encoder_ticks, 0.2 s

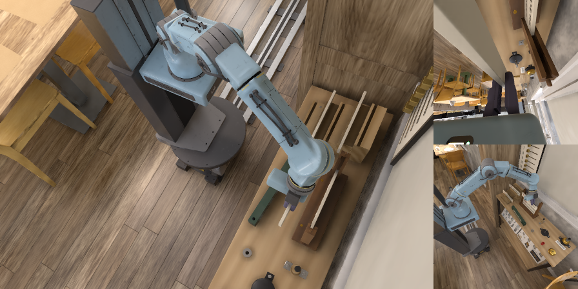R joints 30 47 8 67 -53 71 63, 629 -359 1066, -2 -41 -91, 100 -4 0, 7. Torso joints 579. Base. Camera 681 -572 2021, -30 27 -91, 87 47 -15
2388,2588,2136,2807,1450,2854,2764,7,579,0,0,2048

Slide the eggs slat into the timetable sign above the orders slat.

2360,2597,2135,2725,1449,2937,2698,0,579,0,0,2048
